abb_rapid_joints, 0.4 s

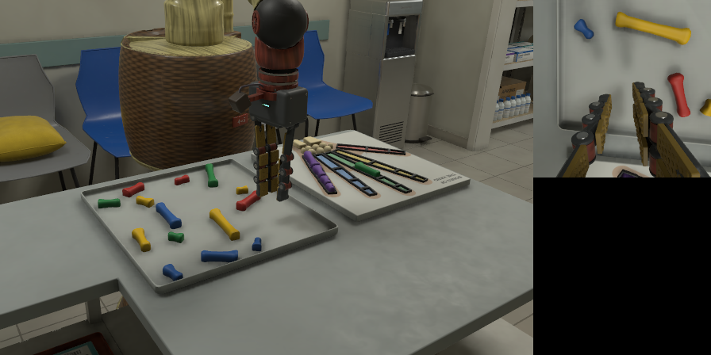R joints 33 41 25 67 0 46 -116, 618 -382 895, 0 0 -100, -99 14 0, 25. Torso joints 278. Base. Camera 1137 -1062 1289, -57 72 -40, 78 63 2
MoveAbsJ [33.2,40.8,25.3,67.3,0.2,46.3,-115.5], vmax, fine, tool0;
g_MoveTo 24.6;
Set_torso [278.2];
Set_base [0.0,0.0,0.0];

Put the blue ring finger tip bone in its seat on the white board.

MoveAbsJ [36.4,51.3,20.5,56.1,0.4,51.5,-151.6], vmax, fine, tool0;
Set_base [0.1,-0.1,0.0];
